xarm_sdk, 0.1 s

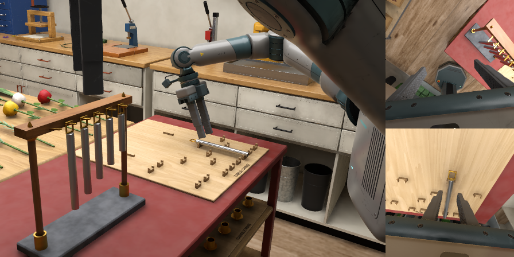R 470 -519 64, -35 17 -92, -43 -90 0, 38. L 620 205 418, 0 0 -100, 42 -91 0, 128. Base. Camera 431 755 550, 6 -94 -35, -100 -8 5
right.set_servo_cartesian([470.0, -519.5, 64.2, -179.8, 22.9, -25.5])
right.set_gripper_position(255)
left.set_servo_cartesian([619.8, 204.7, 418.2, 179.8, 0.1, 24.9])
left.set_gripper_position(850)
base.move(0.0, 0.0, 0.0)

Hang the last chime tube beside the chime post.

right.set_servo_cartesian([468.5, -518.8, 60.8, -179.8, 22.9, -25.5])
